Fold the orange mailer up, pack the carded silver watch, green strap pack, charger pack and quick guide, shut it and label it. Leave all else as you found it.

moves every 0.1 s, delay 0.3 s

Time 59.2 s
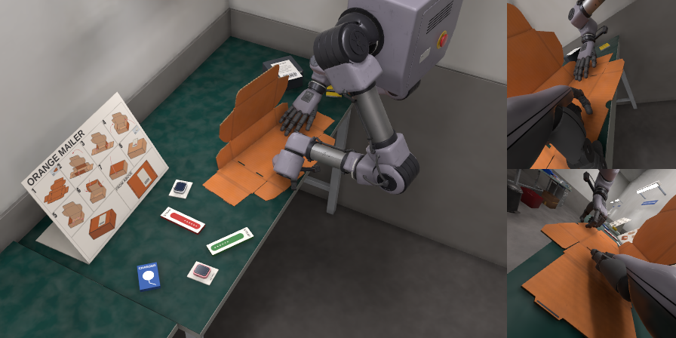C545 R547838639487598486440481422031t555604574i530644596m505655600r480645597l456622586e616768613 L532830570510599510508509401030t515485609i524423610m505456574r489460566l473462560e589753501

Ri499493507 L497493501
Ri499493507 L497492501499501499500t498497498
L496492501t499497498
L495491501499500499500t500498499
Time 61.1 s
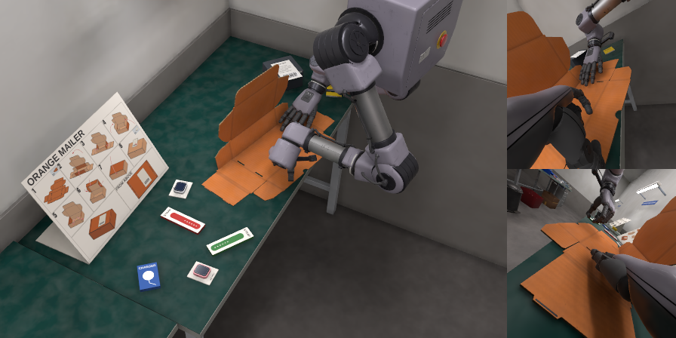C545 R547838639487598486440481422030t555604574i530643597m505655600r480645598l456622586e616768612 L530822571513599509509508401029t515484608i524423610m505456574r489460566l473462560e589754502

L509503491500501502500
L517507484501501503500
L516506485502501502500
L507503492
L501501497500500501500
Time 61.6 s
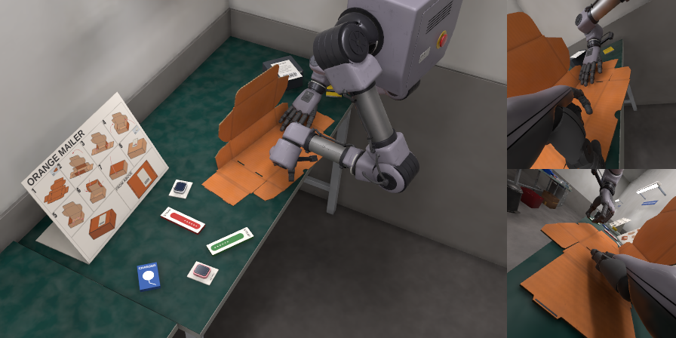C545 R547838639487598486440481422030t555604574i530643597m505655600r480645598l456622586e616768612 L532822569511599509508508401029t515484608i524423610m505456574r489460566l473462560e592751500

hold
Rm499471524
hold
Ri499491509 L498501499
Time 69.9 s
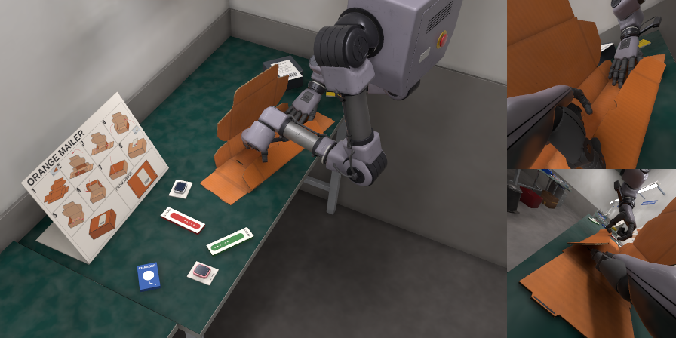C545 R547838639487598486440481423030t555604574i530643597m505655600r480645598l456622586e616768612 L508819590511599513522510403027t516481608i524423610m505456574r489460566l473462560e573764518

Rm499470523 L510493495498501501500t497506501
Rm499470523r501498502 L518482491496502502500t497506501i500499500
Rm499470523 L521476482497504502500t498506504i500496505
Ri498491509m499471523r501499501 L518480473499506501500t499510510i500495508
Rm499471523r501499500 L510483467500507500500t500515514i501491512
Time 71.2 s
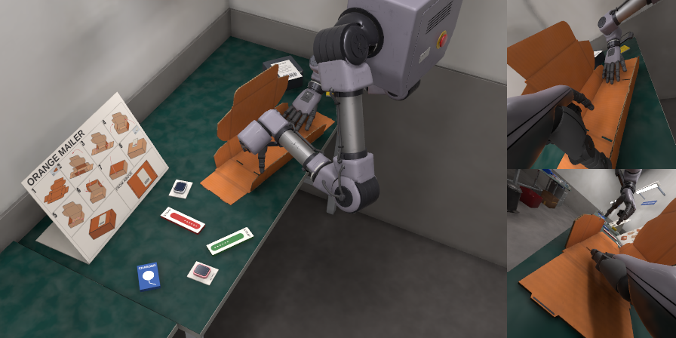C545 R546838639487598486440481423030t555604574i530643598m505654601r480644598l456622586e616768612 L501804567506600508507507400064t515507624i525400626m505456575r489460566l473462560e550752479

Ri498491509m499471523r500502500 L449495479500504503500
Rm499471523 L448498490500506503500
Ri498491508m499471523r500498504 L447501501499507502500
Ri499492507m499471523r500498502 L453509512499507501500
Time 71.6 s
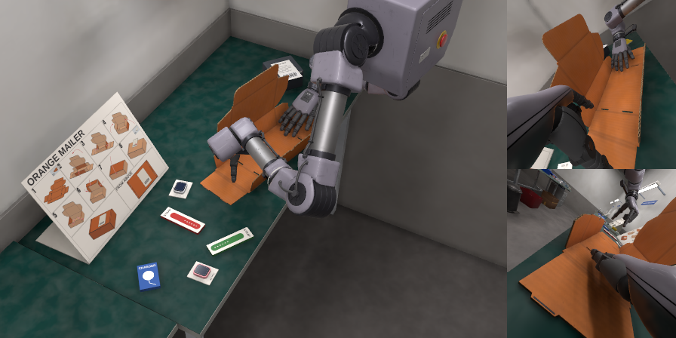C545 R546838639487598486440481423030t555604574i530643597m505654601r480646594l456622586e616768612 L480802557502600507501507400070t515512623i525399626m505456575r489460566l473462560e524735467

Ri498492508m499471523 L463518518499505500500
Ri498492508m499471523 L485530522498502500500
Ri498491509m499471523r500499502 L503534521497498501500
Ri498492509m499471523 L510527514
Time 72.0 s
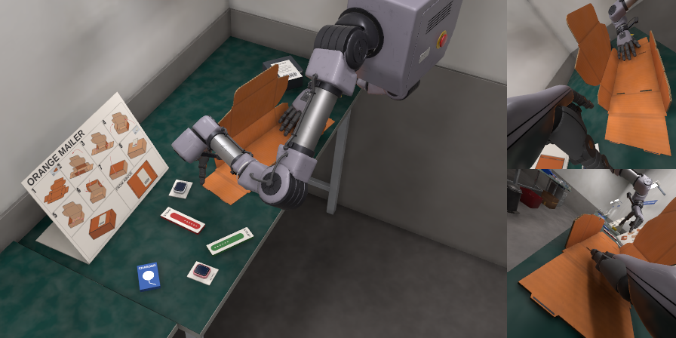C545 R546838639487598486440481423030t555604574i530643597m505654601r480645597l456622586e616768612 L459804559501600507491507401070t515512623i525399626m505456575r489460566l473462560e515746484

Rm499471523 L505513505498499501500
Rm499471523r500499501
Ri498492508m499471523r500500499 L500501499
Rm499471523r500499500
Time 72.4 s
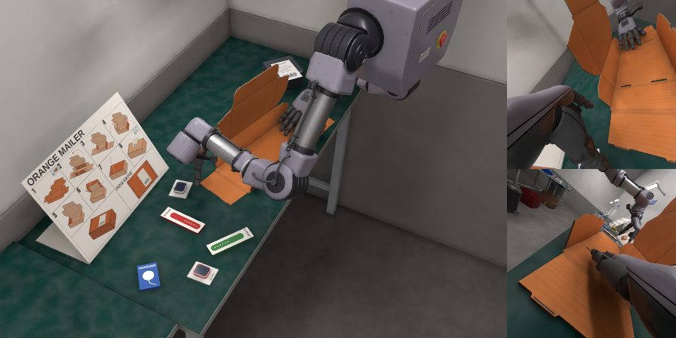C545 R546838639487598486440481423030t555604574i530643597m505654601r480645597l456622586e616768612 L459815567501600505492505400070t515512623i525399626m505456575r489460566l473462560e521756496

Rm499471523r500499501
Rm499471523r500498502
Rm499471523
Rm499471523r500498503
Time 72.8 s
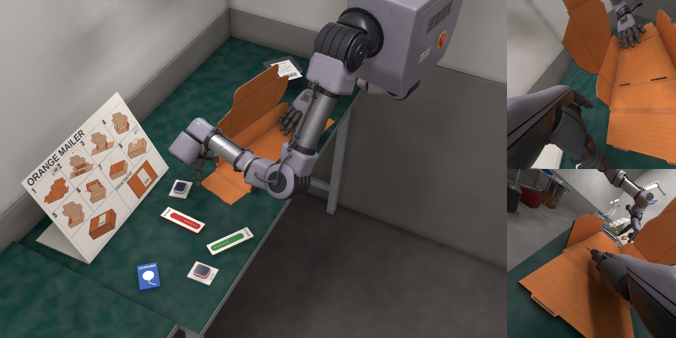C545 R546838639487598486440481423030t555604574i530643597m505654601r480645597l456622586e616768612 L460816567500600504492504400070t515512623i525399626m505456575r489460566l473462560e521756497

Rm499471523r500499502
Rm499471523
Rm499471523
Rm499471523
Rm499472523
Ri498492508m499472523r500498502
Rm499472523
Rm499471523
Rm499471523
Rm499471523
Rm499471523
Rm499471523
Rm499471523
Rm499471523
Rm499471523
Rm499471523r500498503
Rm499471523
Rm499471523
Rm499471523r500499501
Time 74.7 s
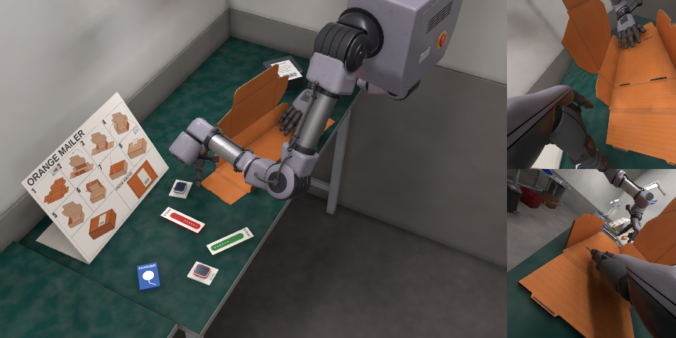C545 R546838639487598486440481423030t555604574i530643597m505654600r480645597l456622586e616768612 L460816567500600504492504400070t515512623i525399626m505456575r489460566l473462560e521756497

Rm499471523r500498502
Rm499471523
Rm499471523r500499501
Rm499471523r500498502
Rm499471523
Ri498492508m499471523
Rm499471523
Rm499471523
Rm499471523
Ri498493508m499471523
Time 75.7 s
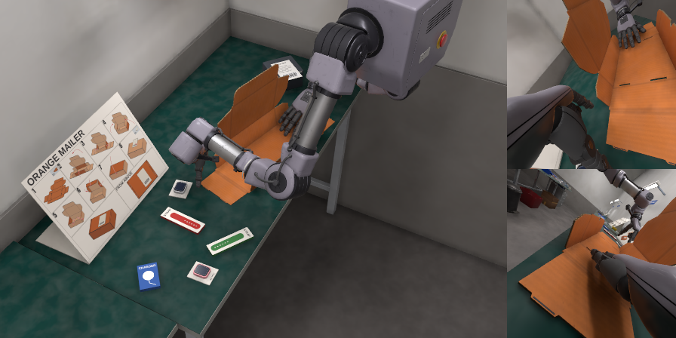C545 R546838639487598486440481423030t555604574i530643597m505654600r480645597l456622586e616768612 L460816567500600504492504400070t515512623i525399626m505456575r489460566l473462560e521756497

Ri498493508m499471523r500497502
Ri498492508m499471523
Ri498493507m499471523 L503501505498498500500
Ri498493507m499471523r500497503 L509502517495496500500
Ri498493507m499471523 L516501518494495500500
Ri498493508m499471523r500498503 L521497501
Ri498493508m499471523 L525496485498498501500
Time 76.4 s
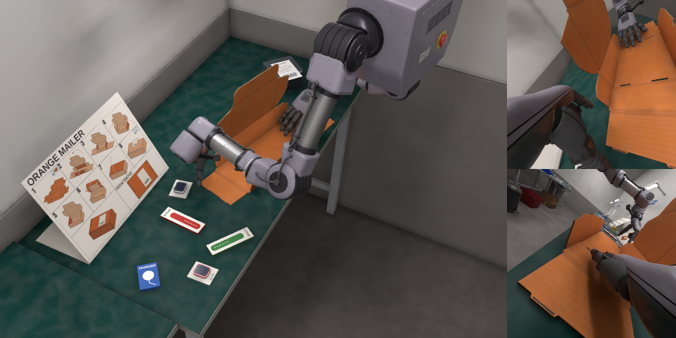C545 R546838639487598486440481423030t555604574i530643597m505655600r480644597l456622586e616768612 L461816570501600501495501400070t515512623i525399626m505456575r489460566l473462560e524759501

Ri498492508m499471523r500497504 L528497481499497500500
Ri498493507m499471523 L531499487499495500500i500495498
Ri498493507m499471523r500498503 L534499493500494500500
Ri498493507m499471523 L534501501500494500500i501494498
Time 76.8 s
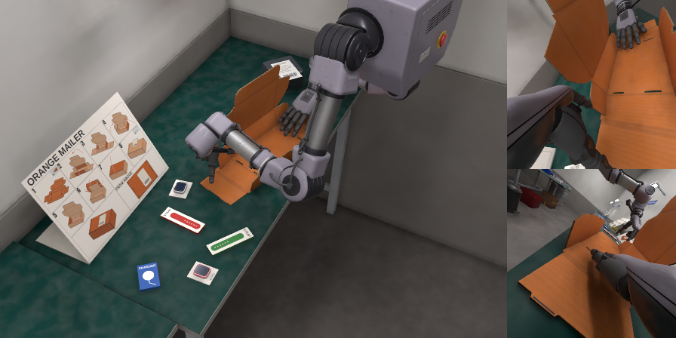C545 R546838639487598486440481422030t555604574i530643597m505654600r480644598l456622586e616768612 L473815567500600497501497400070t515512623i525399626m505456575r489460566l473462560e533759496

Ri498493507m499471523 L532503508500494499500i501493498
Ri498493507m499471523r500498502 L529505515500494499500i501493497
Ri498493507m499471523r500499501 L525508520500495500500
Ri498493508m499471523 L518510525500496500500
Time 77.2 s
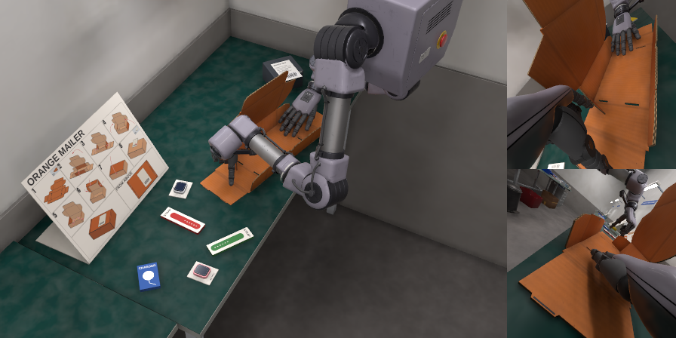C545 R546838639487598486440481423030t555604574i530643597m505655600r480645598l456622586e616768612 L486815567500600497509497400071t515512623i526396625m505456575r489460566l473462560e548761495

Ri498492508m499471523r500498502 L510511529i500498500
Ri498492508m499471523 L503508525i500499500
Ri498492508m499471523 L500504513
Ri498493508m499471523 L499501502i500501500
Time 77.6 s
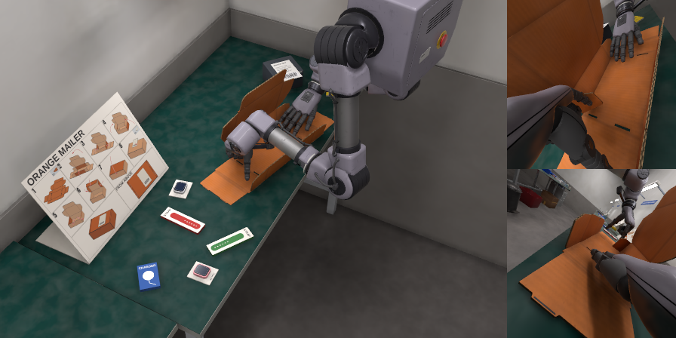C545 R546838639487598486439481423030t555604574i530643597m505655600r480645597l456622586e616768612 L494819578501600497515497401073t515512623i526392623m505456575r489460566l473462560e562765511

Ri498493508m499472523
Ri498493508m499472523 Li500501500
Ri498492508m499472523
Ri498493507m499471523 Li500501500
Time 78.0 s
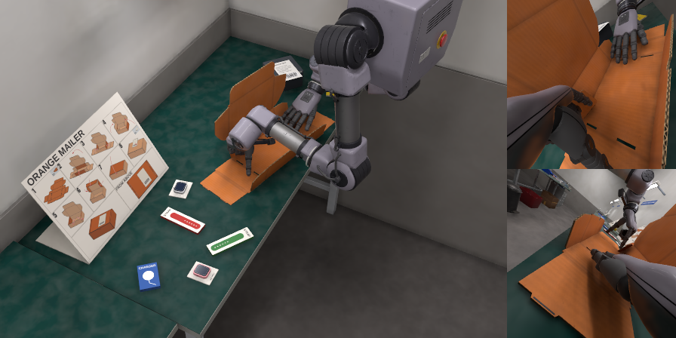C545 R546838639487598486440481423030t555604574i530643597m505654600r480645597l456622586e616768612 L494820581501600497515497401072t515512623i526394624m505456575r489460566l473462560e563766516

Ri498493507m499471523r500498503
Ri498492508m499471523 Li500502501
Ri498492508m499471523 Li500504501
Ri498492508m499471523r500497503 Li499505502
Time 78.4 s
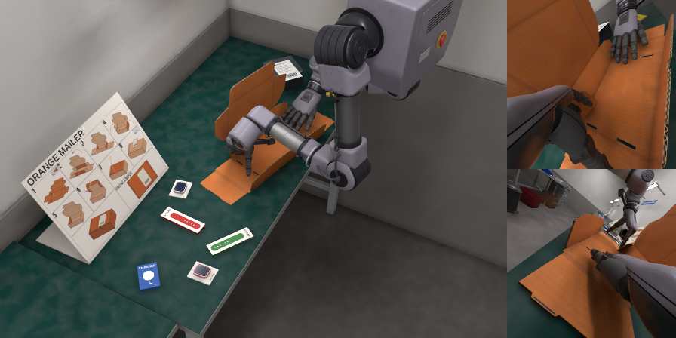C545 R546838639487598486440481423030t555604574i530643597m505655600r480645597l456622586e616768612 L494820581501600497515497401071t515512623i526396624m505456575r489460566l473462560e563766516

Ri498493508m499472523r500496503 Li499505501
Ri498493508m499472523r500497503 Li500504501
Ri498493508m499472523r500498502 Li500503501
Ri498493507m499472523 Li500502501
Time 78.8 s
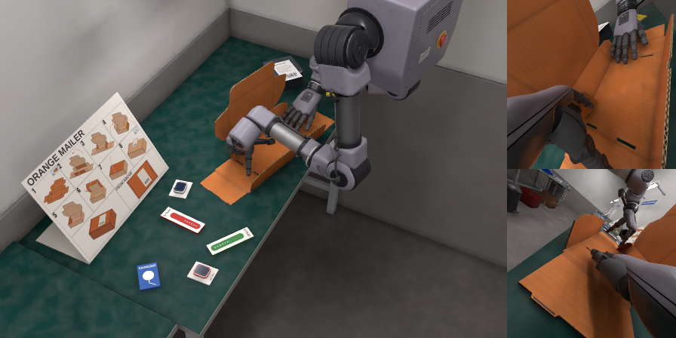C545 R546838639487598486440481423030t555604574i530643597m505655600r480644598l456622586e616768612 L494820581501600497515497401068t515512623i525403626m505456575r489460566l473462560e563766516

Ri498492508m499471523
Ri498493507m499471523
Ri498492508m499471523
Ri498492508m499471523 Li500498499
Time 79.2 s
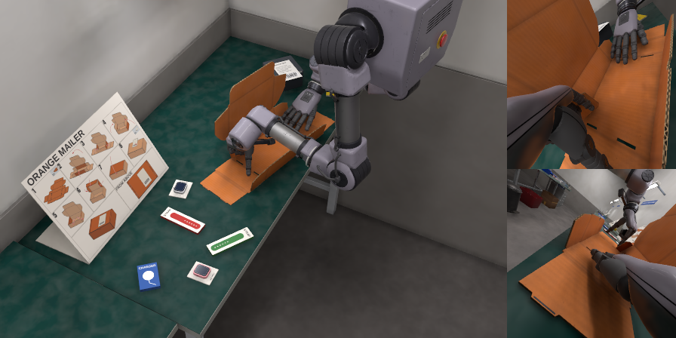C545 R546838639487598486440481423030t555604574i530643597m505655600r480645597l456622586e616768612 L494820581501600497515497401067t515512623i525405627m505456575r489460566l473462560e563766516

Ri498492507m499472523
Ri498493507m499472523 L499501492i500497499
Ri498492508m499472523 L497502477500502500500
Ri498493508m499472523 L491503466500505500500
Ri498493508m499472523r500498503 L481503464500508500500i500495499
